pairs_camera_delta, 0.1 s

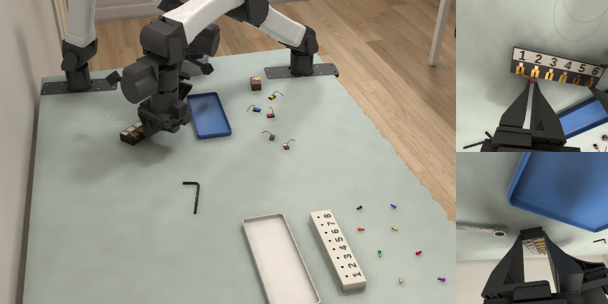R -143 -111 1385, -29 95 12, 81 31 -49, 39. L -178 -47 1291, -7 77 64, 57 -49 66, 9. Camera 731, -2 -81 -58

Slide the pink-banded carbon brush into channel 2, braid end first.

R: grip=-4 | L: position x=-3 y=-2 z=+2 rotation rx=-0.9 ry=+0.8 rz=-0.4 grip=-5
